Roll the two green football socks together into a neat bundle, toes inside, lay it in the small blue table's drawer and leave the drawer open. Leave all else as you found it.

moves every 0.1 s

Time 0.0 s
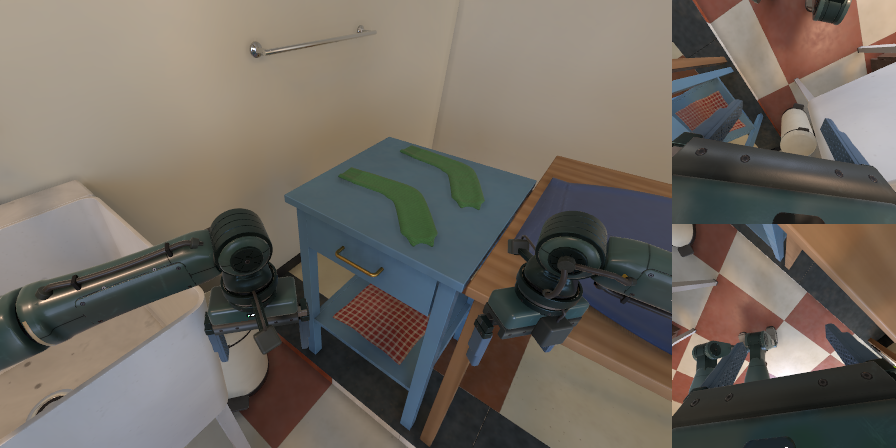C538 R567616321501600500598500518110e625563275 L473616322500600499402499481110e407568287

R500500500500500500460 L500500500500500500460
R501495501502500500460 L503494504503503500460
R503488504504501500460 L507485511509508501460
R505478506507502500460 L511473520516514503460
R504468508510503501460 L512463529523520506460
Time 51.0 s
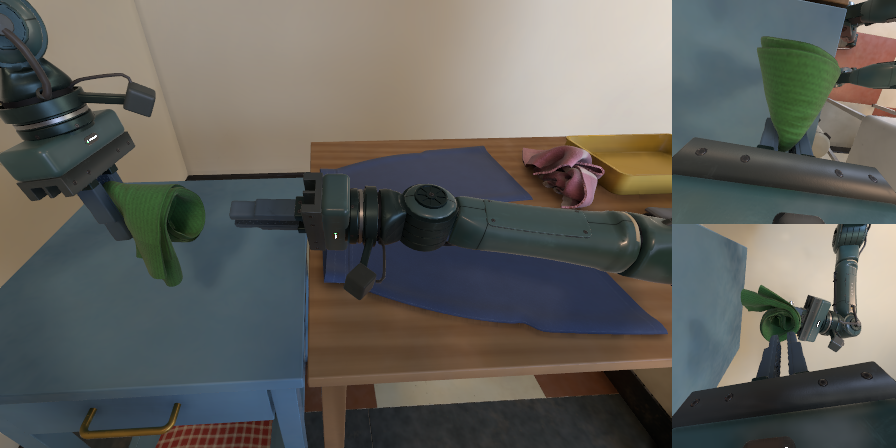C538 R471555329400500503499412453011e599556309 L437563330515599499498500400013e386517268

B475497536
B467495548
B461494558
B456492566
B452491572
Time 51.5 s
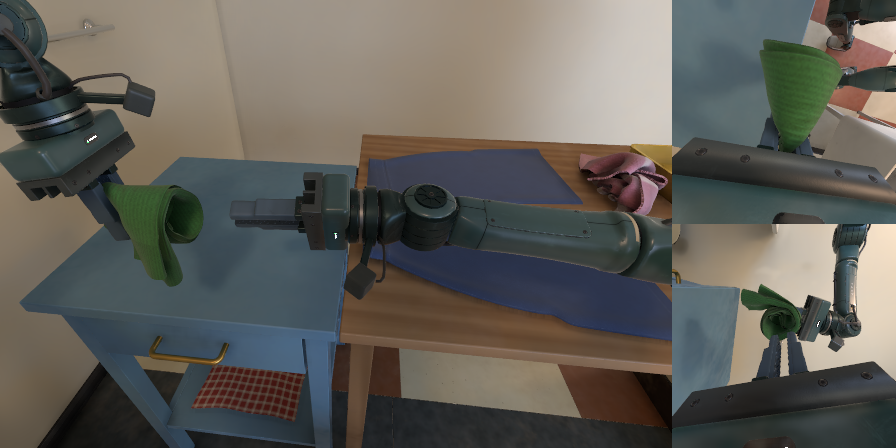C538 R471556329400500502499412453011e599556309 L437563330515599499497500400013e386517269

B451491575
B451491575
B453492572
B456492566
B461493558
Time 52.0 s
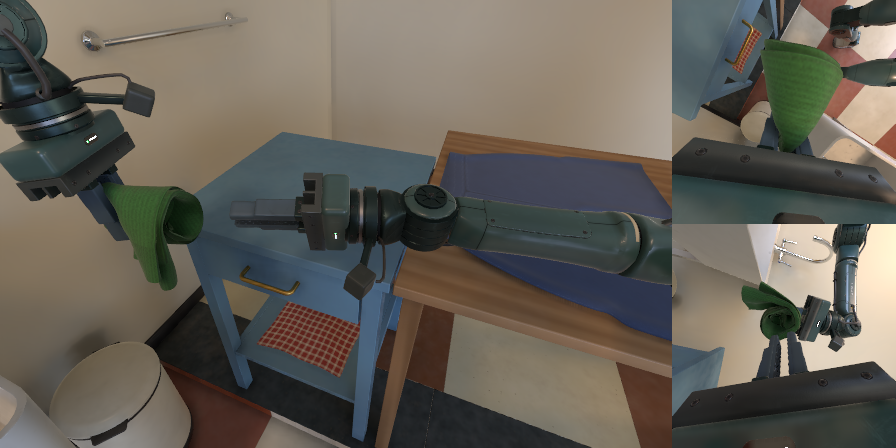C538 R471555329400500503499412452011e598556309 L437563330515599500497500400013e385517265

B468495548
B477497536
B485498523
hold
hold
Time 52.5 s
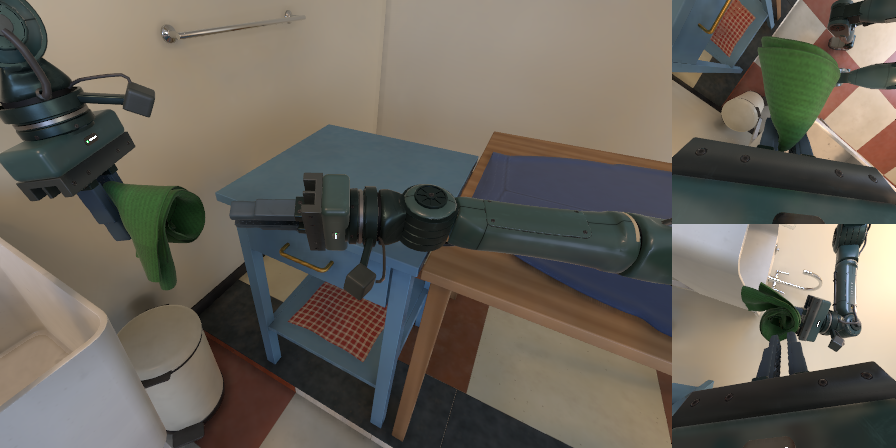C538 R471555329400500503499412452011e599556309 L437563330515599500497500400013e386517269

hold
hold
hold
hold
hold
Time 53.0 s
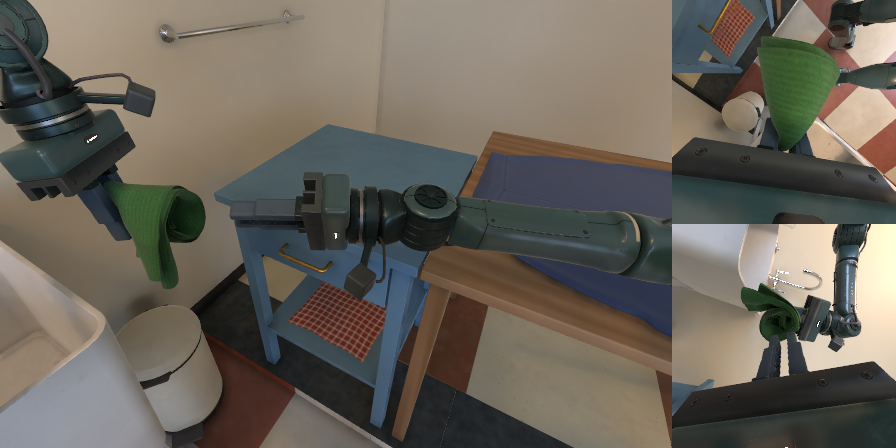C538 R471555329400500503499412453011e599556309 L437563330515599499497500400013e386517269

L500500500500500500500
hold
hold
R497505497510498499525 L510498506500503501500
R495511493522495497500 L521497513501507502500
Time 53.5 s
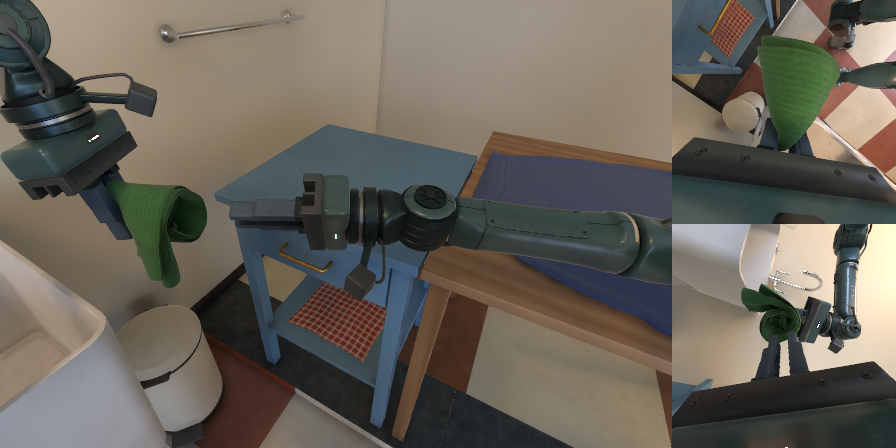C538 R471556328400501501499415448017e599557310 L439563331515599499495500400013e387517271

R493520491534492495500 L526497516501509503500
R490527489543490494500 L525496516501509503500
R490533489547488493500 L524496516501509503500
R491535491548487492500 L525496515501509503500
R493538495548487492500 L525496515501509503500
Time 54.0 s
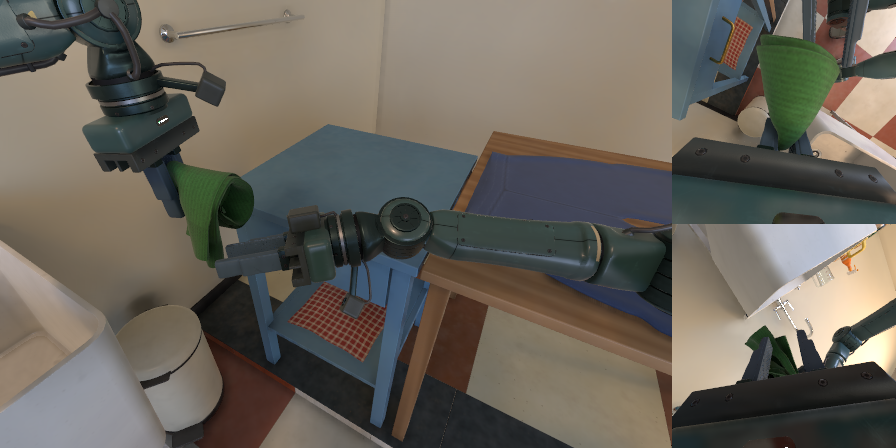C538 R466571323402517488508475403036e593561312 L452561339509600498478500403013e400515282

R494540498548487492500e488498507 L525496516501509502500
R495541501547486491500 L524496516501509502500
R497542504547485490500 L524497515501509503500
R499543508546484489500 L525497515501509503500
R500542512545483488500 L525496516501509503500
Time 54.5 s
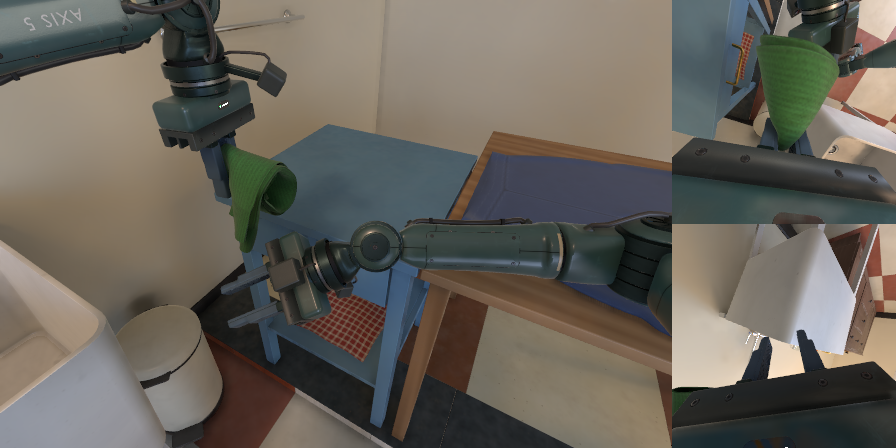C538 R464593324411544489536554424036e586560315 L466559348503600498462500408013e416514291

R501541516545483487500e484488509 L525496516501509502500
R503541519545483486500e481485510 L523497514502509502500
R505539523544482484500 L514498509501506502500
R506536526543482482500
R508532529542482480500
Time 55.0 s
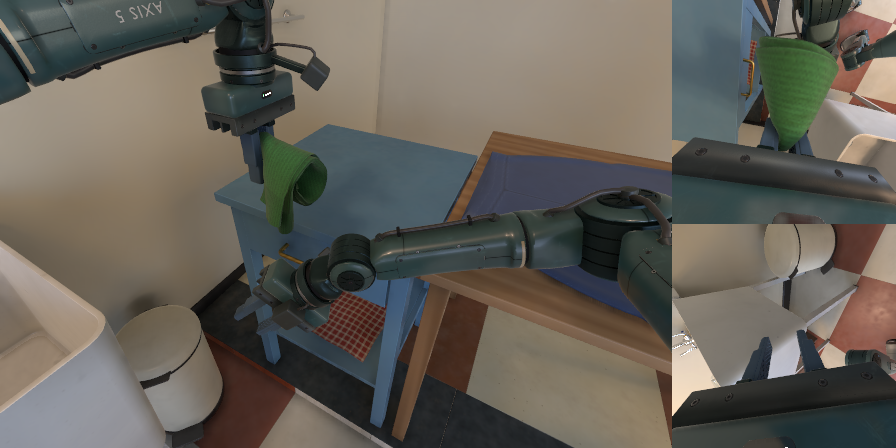C538 R465613333426567506566574492036e576555320 L475558354499600499451499413013e429514295

R510529531541482478500
R512524533540482476500e477491506
R513520534539483474500
R514514535538484472500
R515510534537485469500
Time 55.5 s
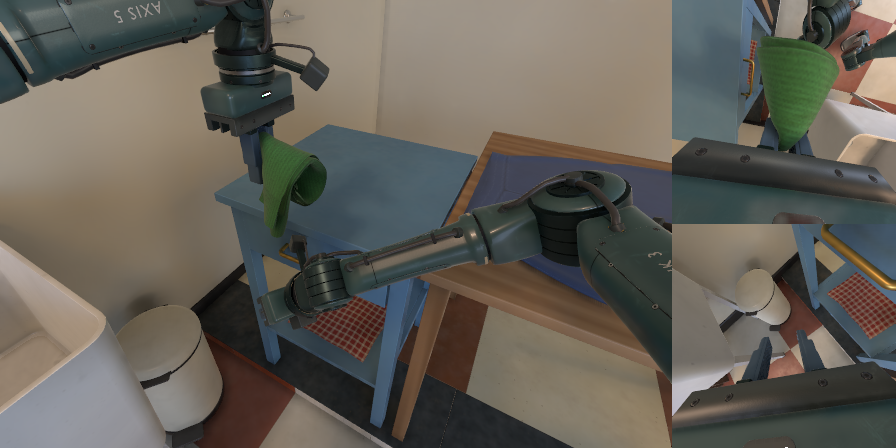C538 R472627352454577545578512561036e564551323 L474558354500600500451500413013e429514295

R517503533535487467500e468487503
R518497531534488465500
R519490528532490463500e471496500
R519487524529493463500e478508498 L500500500500501500500e500498498
R515486517523497468500e486514497
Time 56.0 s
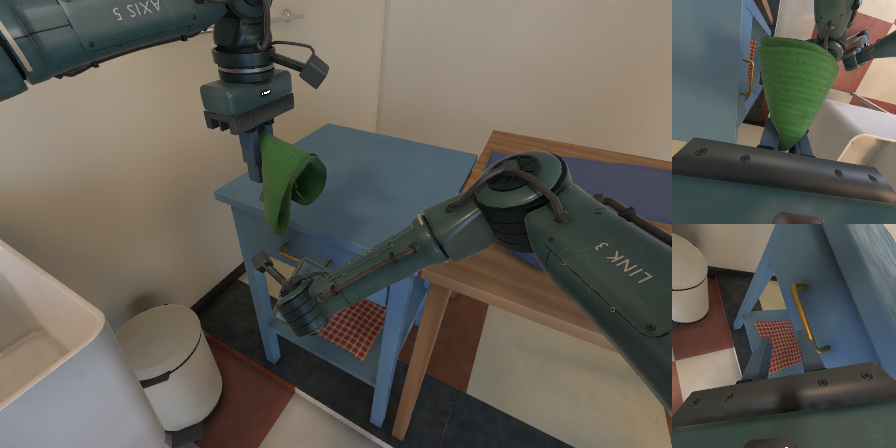C538 R481624368486557581543430557036e550548323 L474557353500600500451499413013e429513295

R511487509516499476500e489508498
R506494503508500487500
R502498501503500496500
hold
hold
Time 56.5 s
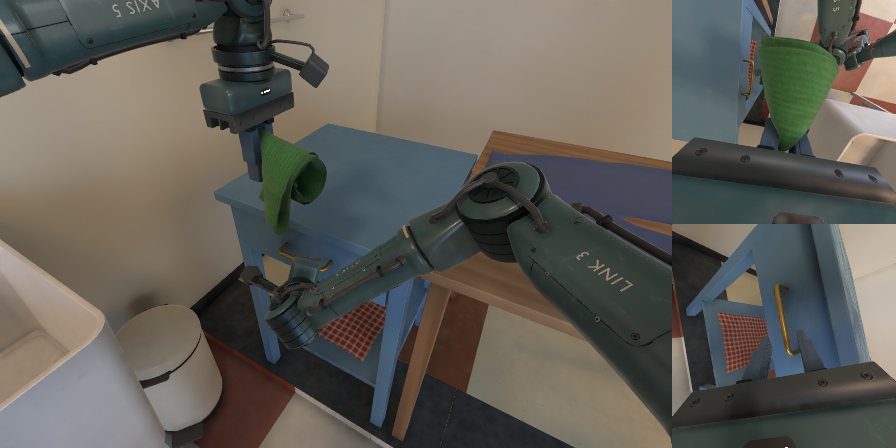C538 R484620371496545589525414545036e546550323 L474557354500600500451500413013e429512295

hold
hold
hold
R500501501
hold
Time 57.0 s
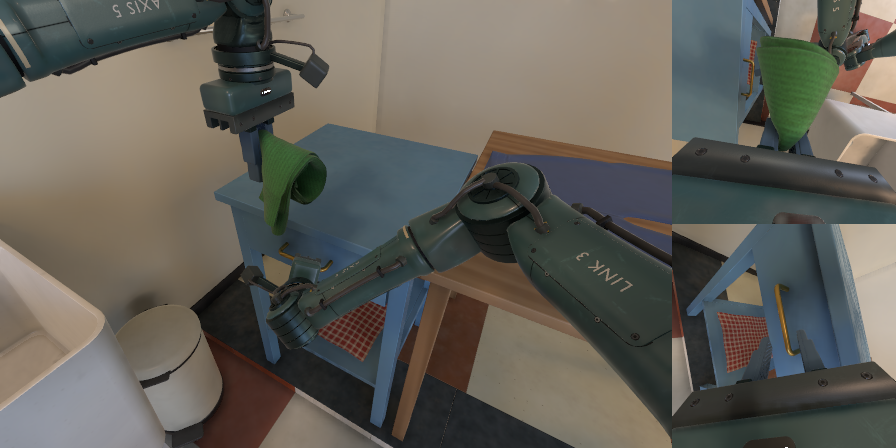C538 R484621371497545589525414545036e546550323 L474557354500600500451500413013e429513295

hold
hold
hold
R500500501500500500496
R500504510
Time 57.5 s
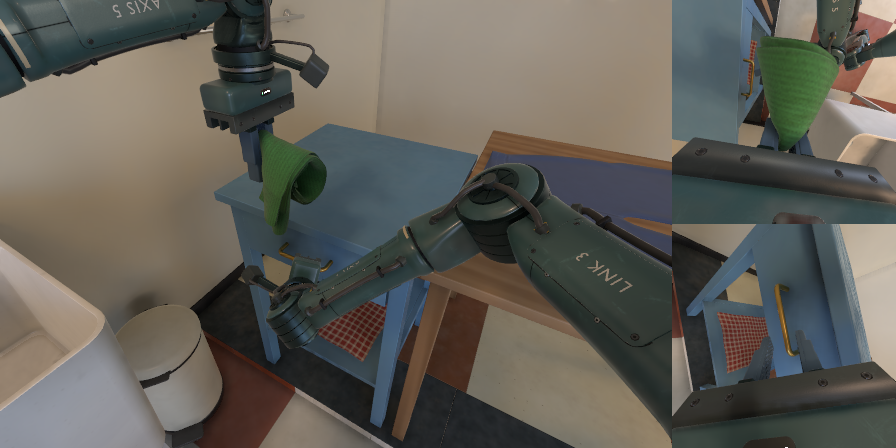C538 R484621372496545589525414545032e546550323 L474557354500600500451500413013e429513295

R500509519e502513498
R499511522e503518497
R500511521
R500510519
R499508517
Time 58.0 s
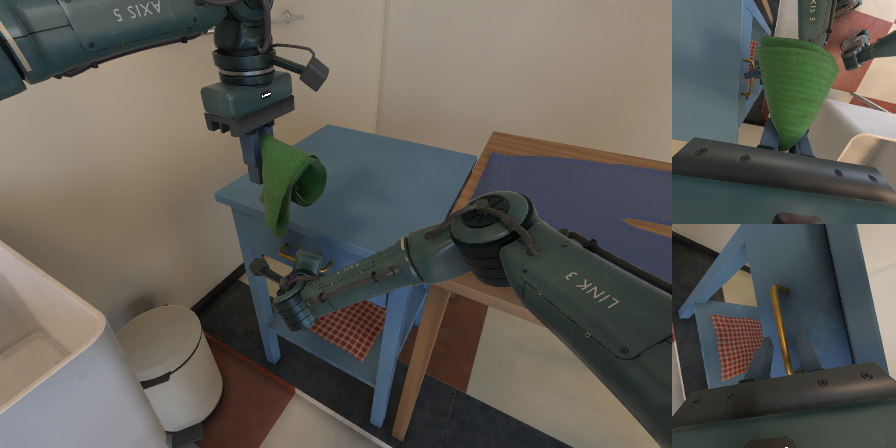C538 R484627383497546589525414545032e546558321 L474558354500600500451500413013e429513295

R499505510
hold
hold
R500500500500500500468
hold
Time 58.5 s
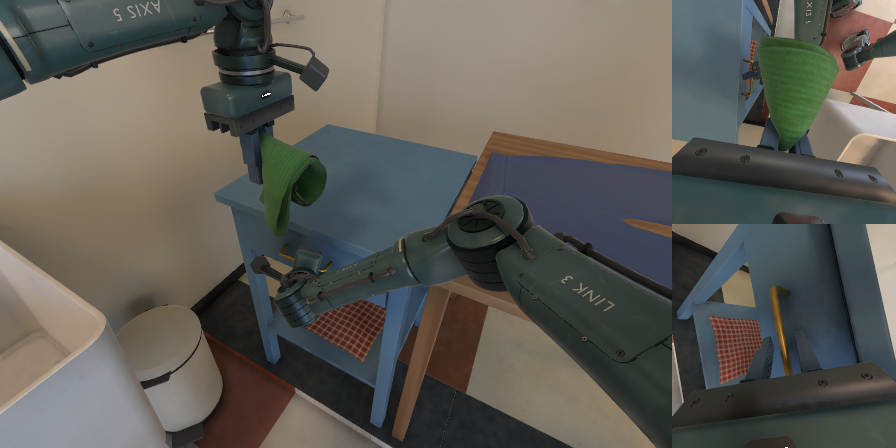C538 R484628384497545589525414545026e545559321 L474558354500600500451500413013e429513295

hold
hold
hold
hold
R499500499
R495500492
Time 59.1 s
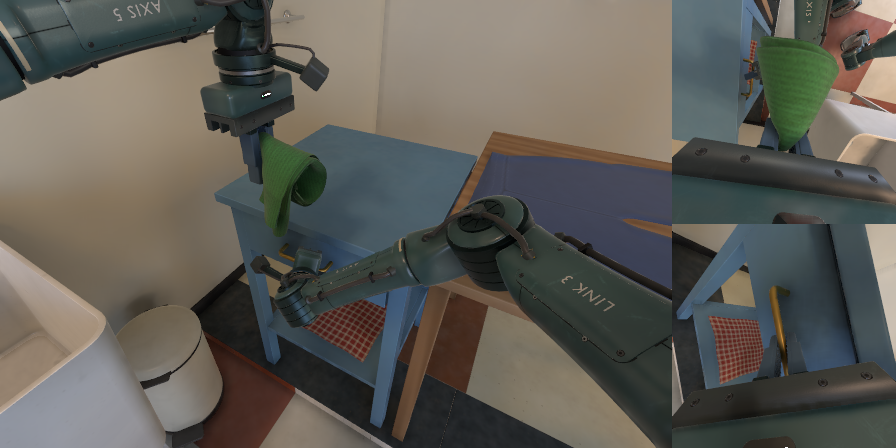C538 R484628384497545589525414545010e545559321 L474558354500600500451500413013e429513295

R490500483
R483500471
R479500464e486502497
R478500461e484501497
R477500458e482504495
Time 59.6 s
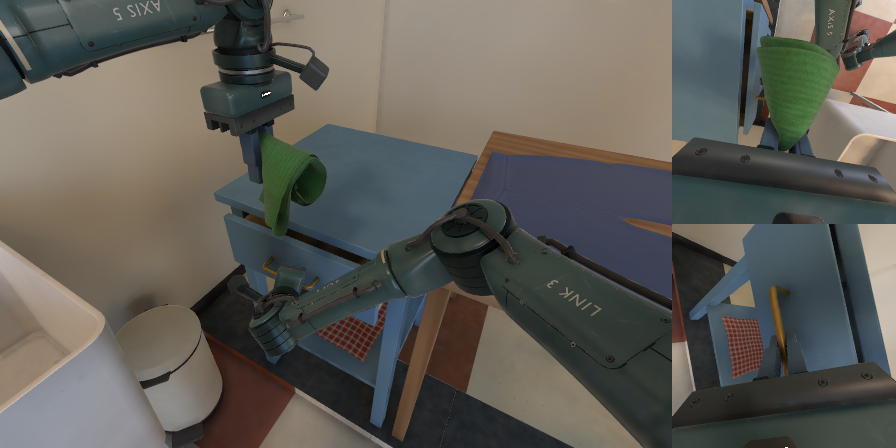C538 R476628371497545589525414544010e540559320 L474558353500600500451499413013e429513295

R476500457e482505494
R476501457e481505493
R476501457 L500500499
R476501456
R476501456
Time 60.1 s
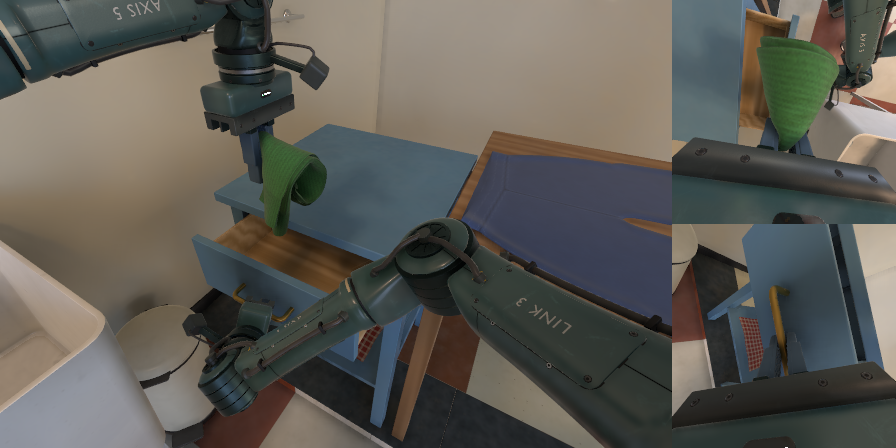C538 R465628351498545589525414544010e530563316 L474558353500600500451499413013e429513295

R477501456
R478501458
R479501460e483515485
R481501464e486515486
R485501469
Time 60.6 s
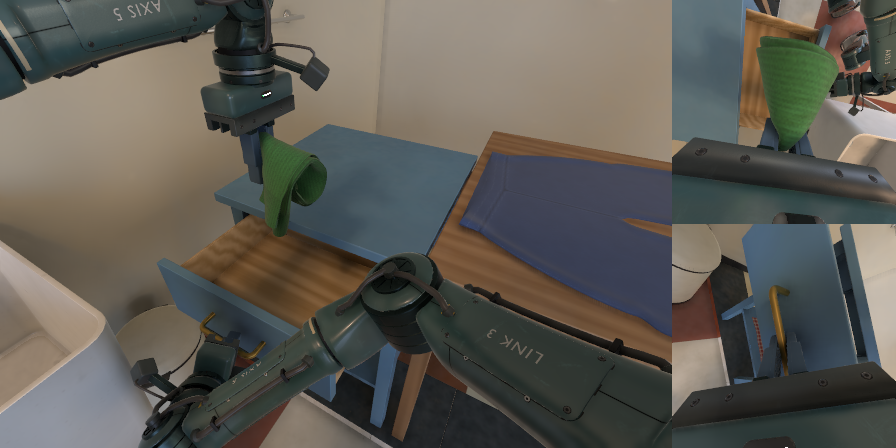C538 R456628335498545589525414544010e520569309 L474558353500600500451499413013e429513295

R491501479
hold
hold
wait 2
R499501493499499501526
hold
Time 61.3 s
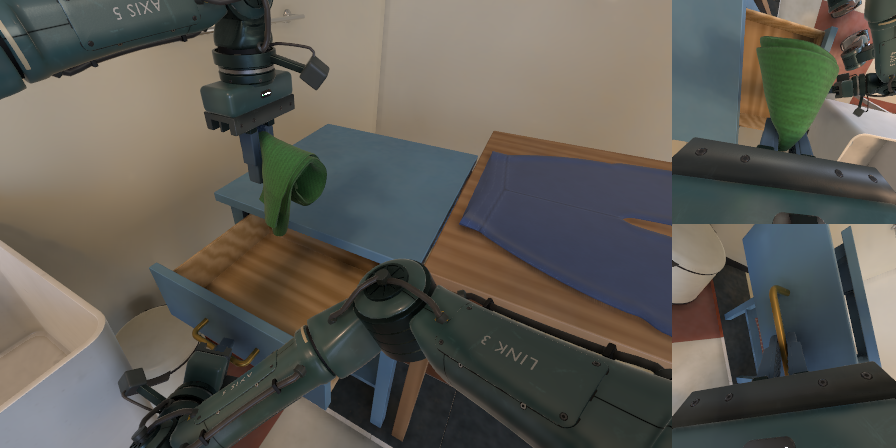C538 R454628331497545589525414545015e518570307 L474558353500600500451499413013e429513295

hold
hold
R500500501500500500512
R500496493
R501489482500500500525
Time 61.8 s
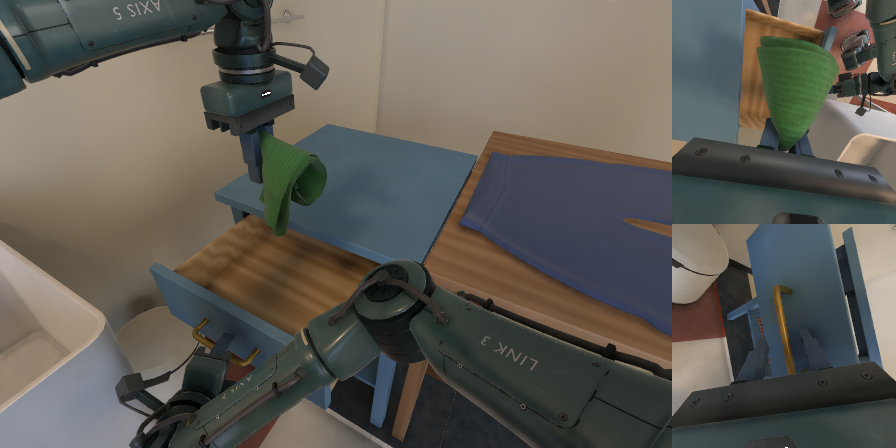C538 R454627329496545589525414545045e518571307 L474558353500600500451500413013e429513295

R503483475498499499500
R506478477495499498500
R511472483492498498500
R515466488488497497500e517479517
R518463491485497496500e522476519
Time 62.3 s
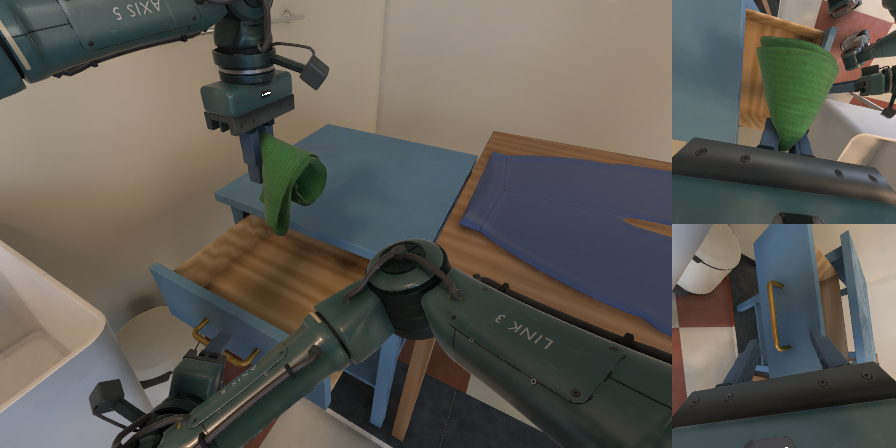C538 R458614318495556583521420556069e522565312 L474558353500600500451500413013e429513295

R519461492484497496500e521470518
R523464495486497496500e523461518
R528469499487497496500e528456517
R536477505488497497500e537454515
R543484511490498497500e547457512
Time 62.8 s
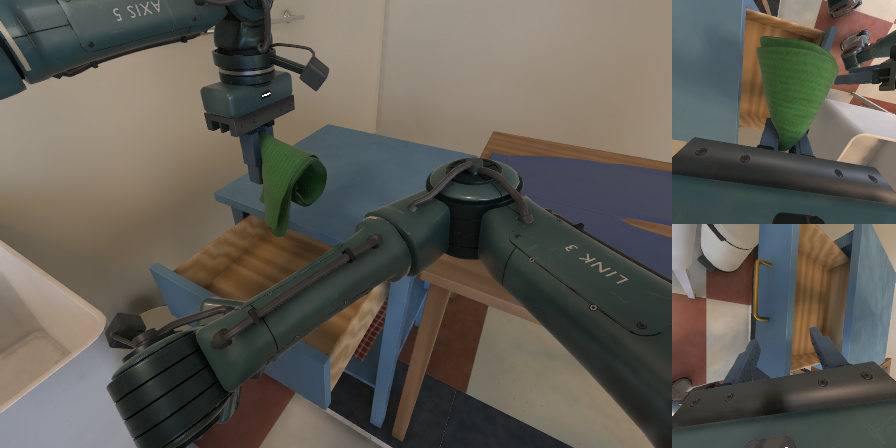C538 R472597317494575565512436575069e537544321 L474558354500600500451500413013e429513295

R547488514491499497500e554469508
R548489515492499498500e558482503
R548490515492498498500
R548490516492498498500
R547489515492498498500
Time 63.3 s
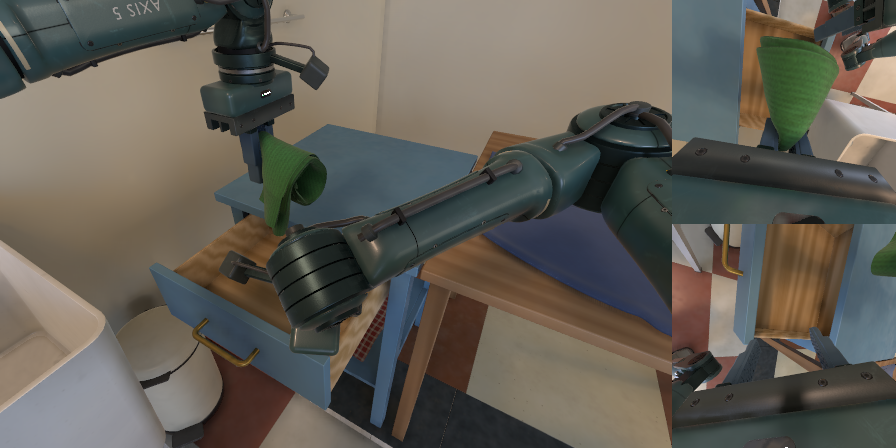C538 R497590325495585553507447585069e570534322 L474558354500600500451500413013e429513295

R547489515492498498500
R547489515492499497500
R548490516492499497500
R548489516493498498500
R548489515493498498500
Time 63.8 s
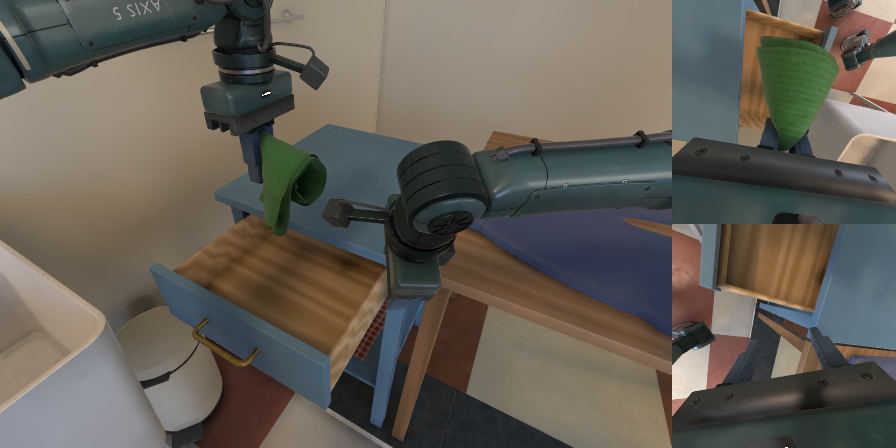C538 R523584333497592540502460592069e600533310 L474558354500600500451500413013e429513295

R547489515492498498500
R547489515492498498500
R535492511495499498500
R516497505
R503500501499500499500
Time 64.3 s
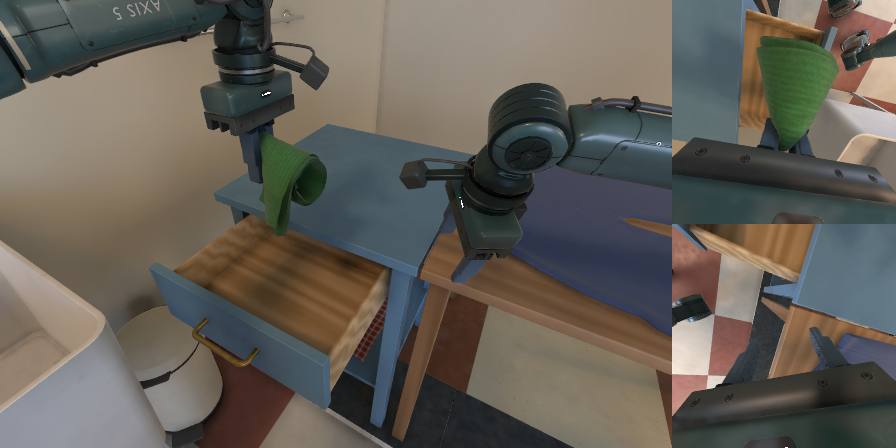C538 R543580339499595530498470595069e614534298 L474558354500600500451500413013e429513295

hold
hold
hold
hold
hold
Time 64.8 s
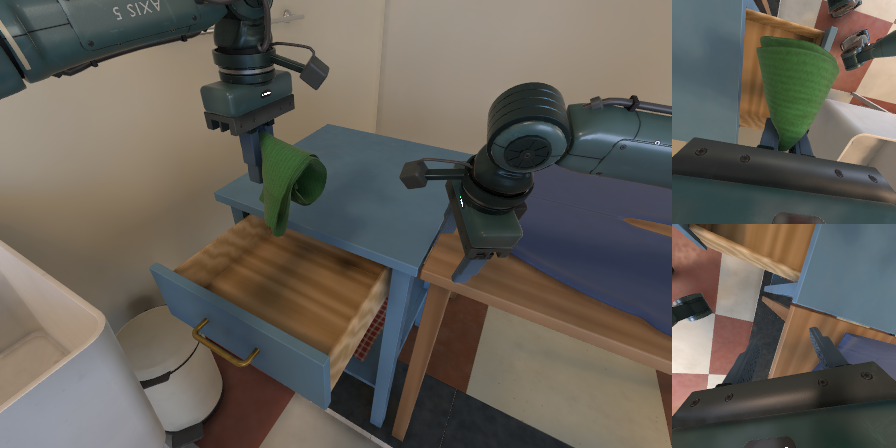C538 R543580339499596529498471596069e614534298 L474558354500600500451500413013e429513295

hold
hold
hold
hold
hold
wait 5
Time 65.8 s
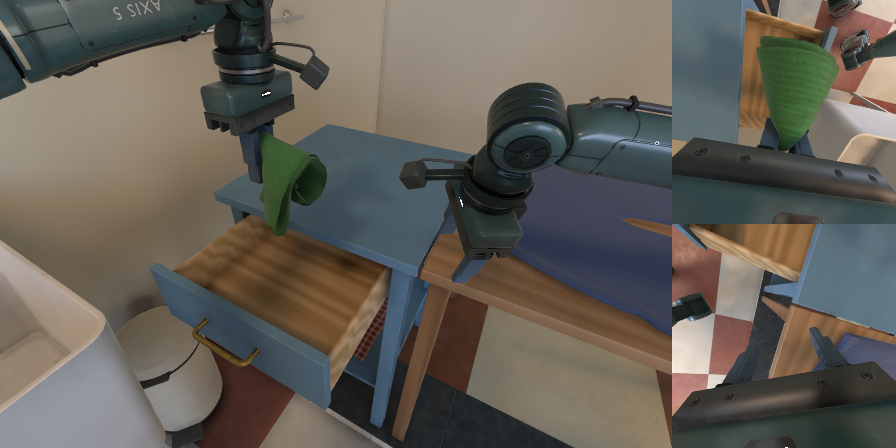C538 R543580339499596529498471596069e614534298 L474558354500600500451500413013e429513295

L501503501
L503521504502500499500
L506540508503500498500
L507550510504501497500
L508550510504501497500
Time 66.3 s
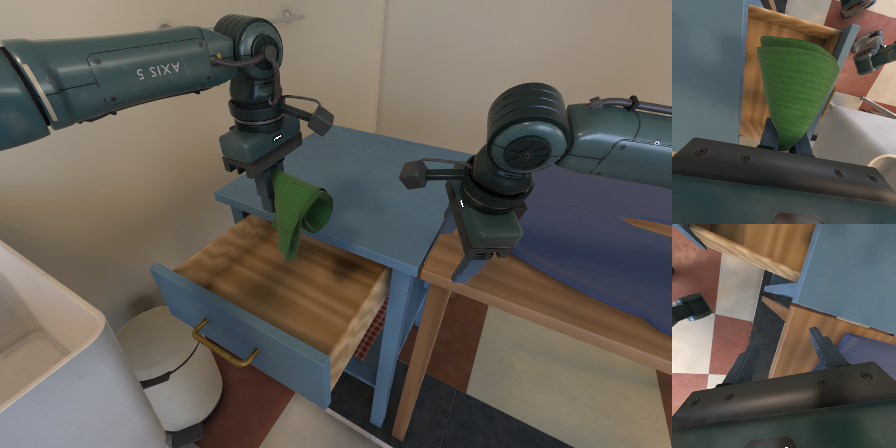C538 R543580339499596529498471596069e614534298 L477575357503600504451505413013e427519297

L507549509504500498500
L507548508505500498500
L506547508505501497500
L504544507505501497500
L503542506505500497500
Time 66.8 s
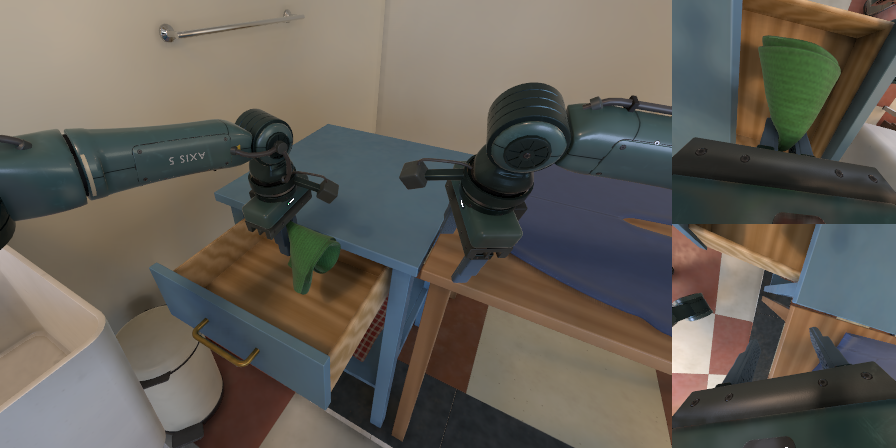C538 R543580339499596529498471596069e614534298 L480600361507599512451514414013e426533299

L503541505505500497500
L503541506505500497500
L503541506505500498500e503518501
L502538504504501498500
R500500500 L499534502502501499500
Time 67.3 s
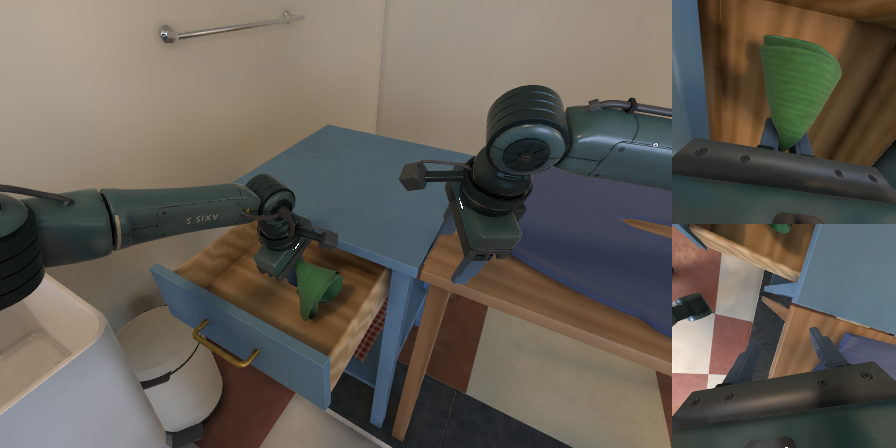C538 R543581339499596529498471596069e614534298 L481622363511598519452522415013e427544300

L496529499498500501500
L493523496495500503500
L491519493493500504500
L490516492492500505500
L490515490491500506500
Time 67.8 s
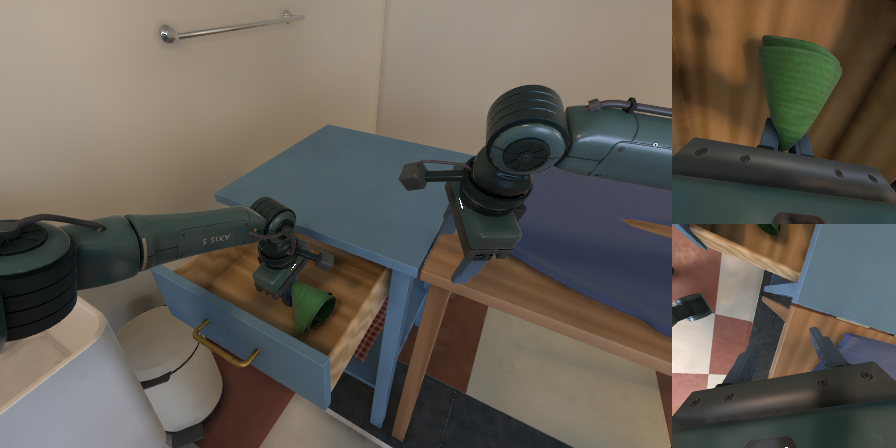C538 R543581339499596529498471596069e614534298 L477633360504600508451509413013e431552300

L489513489490500506500
L489512487489501506500
L490510488489501506500
L494506492493500504500
L498502497497500502500
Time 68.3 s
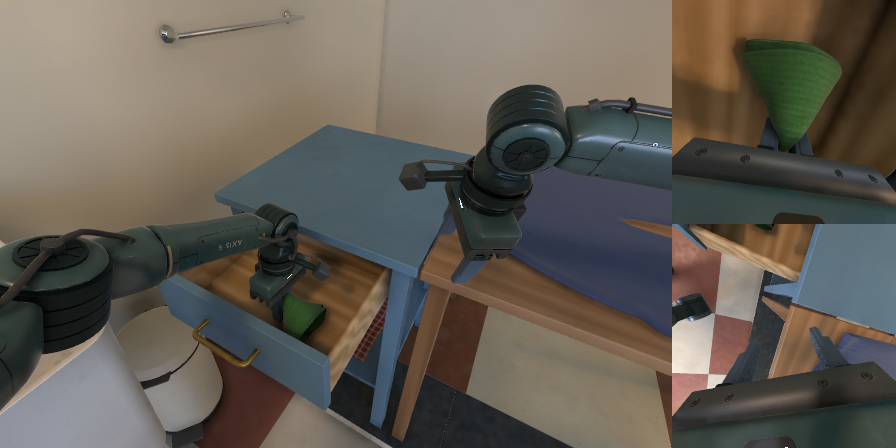C538 R543581339499596529498471596069e614534298 L472638355495600492451491413013e437556300

L499500499
hold
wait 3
L500500501500500500511
L501500502501500499525
L501499502502500499500
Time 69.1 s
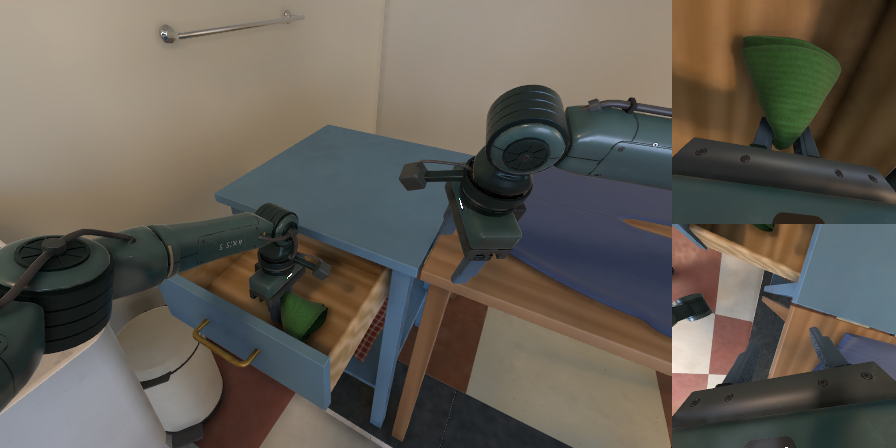C538 R543581339499596529498471596069e614534298 L473638355496600492451491413027e438556300

L501499502502500499525
L501498502502500499500
L502498502502500499521
L501497503502500499500
L502496503503500498517
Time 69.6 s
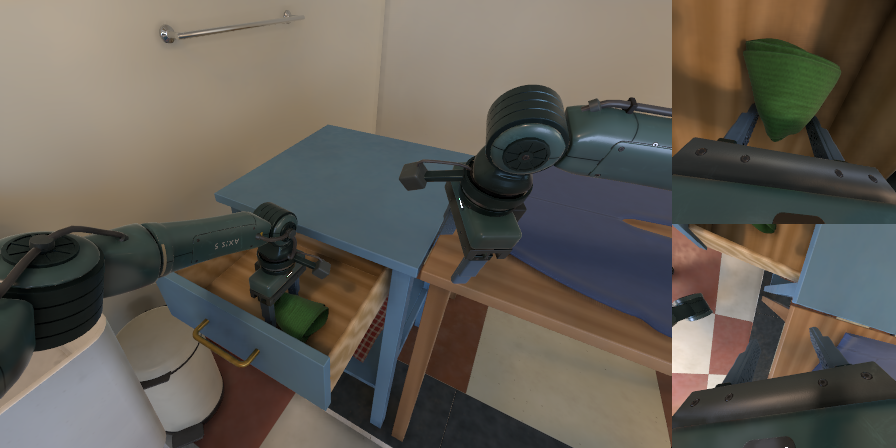C538 R543581339499596529498471596069e614534298 L473637356498600496451495413066e436555300

L502493503503500498500
L502488503503500499505
L502480503
L502473503
L501469502500500499500
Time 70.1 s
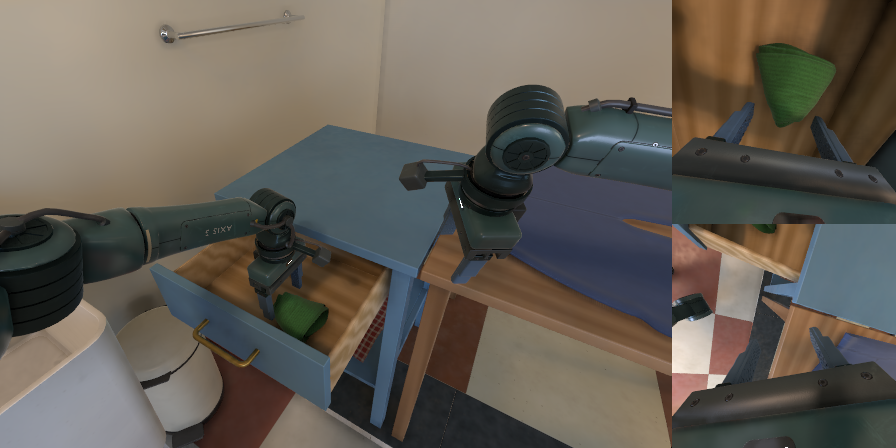C538 R543581339499596529498471596069e614534298 L474629358499600500451500413080e432550301

L501467502
L501463502
L501460502
L501457502
L501456501500500500530
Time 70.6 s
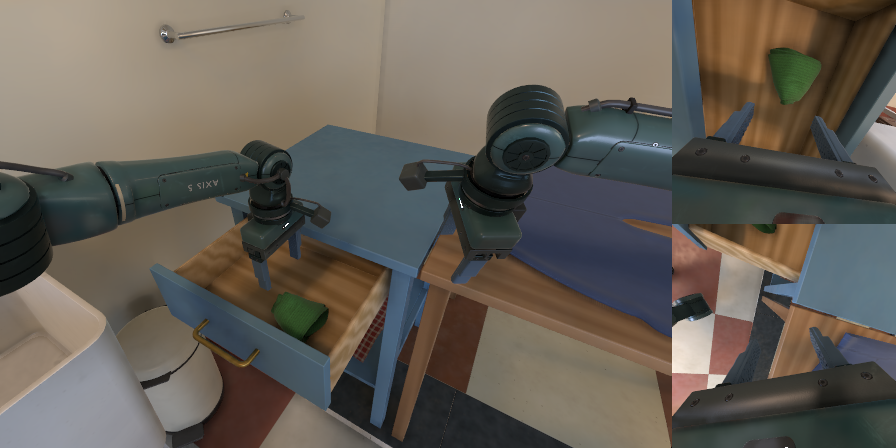C538 R543581339499596529498471596069e614534298 L475608359500600500451500413080e430539301

L500456499
L498458497
L496460493
L494461489
L493462487
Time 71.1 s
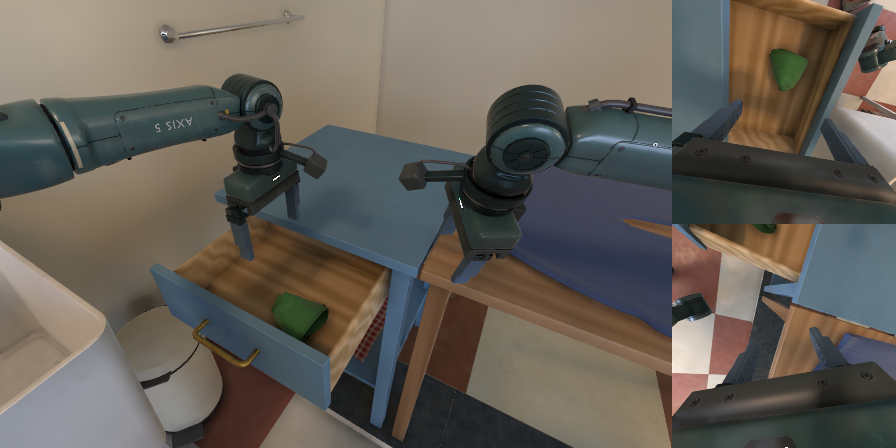C538 R543581339499596529498471596069e614534298 L473586357500600500451501413110e426527298

L493465487
L495479492e495485495
L498493497
hold
hold
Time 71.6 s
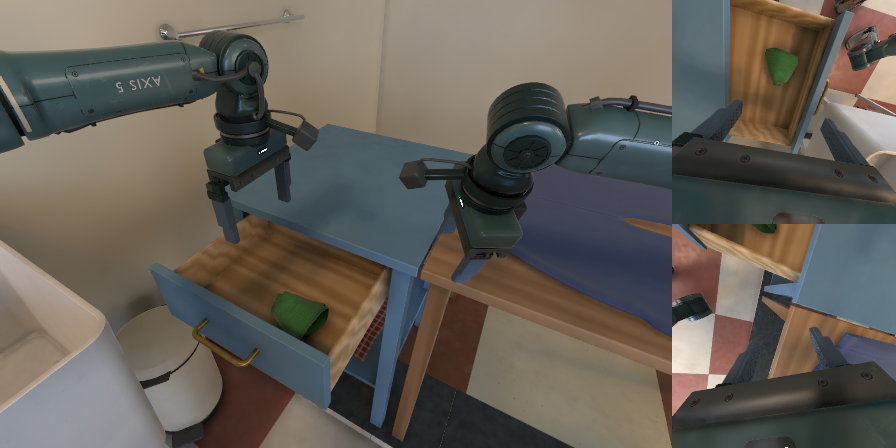C538 R543580339499596529498471596069e614534298 L471575353500600500451500413110e422520296

hold
hold
hold
L501500501
hold
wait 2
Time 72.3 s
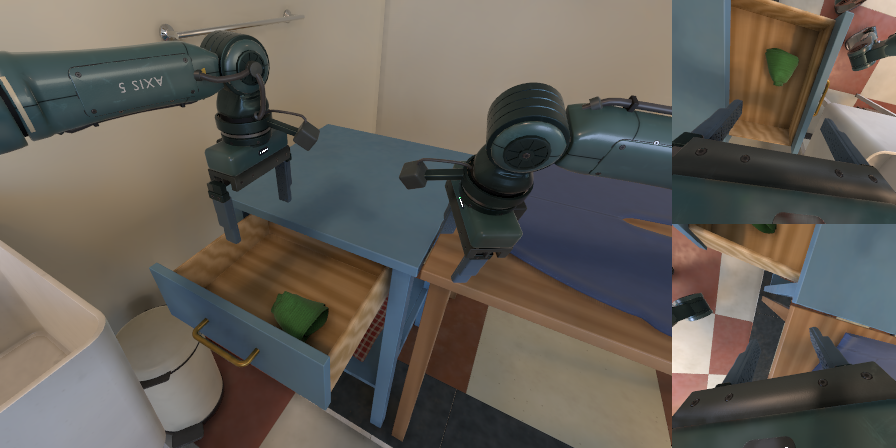C538 R543580339499596529498471596069e614534298 L472576353500600500451500413110e423520296

hold
hold
hold
hold
hold
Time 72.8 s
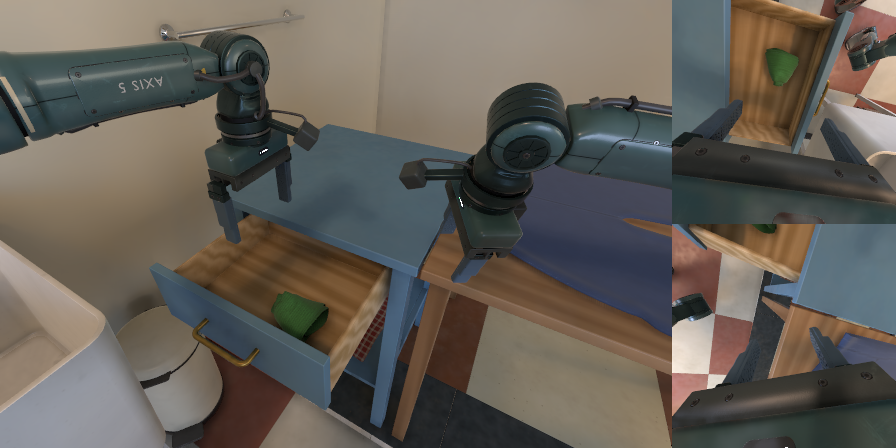C538 R543580339499596529498471596069e614534298 L472576353500600500451500413110e423520296

done
